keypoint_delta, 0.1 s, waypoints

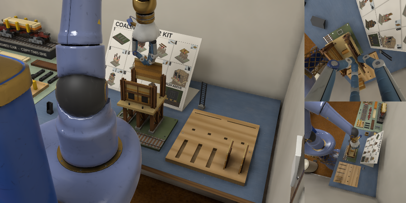R -10 495 987, 5 100 7, 99 -6 14, 5, tips 0 -8 146, 13 8 148, -7 3 145. Base. Camera 733, 1 56 83, 100 -1 0

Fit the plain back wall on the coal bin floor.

R495526503514500494505499493t500506497i489491493m507498497 B500500500
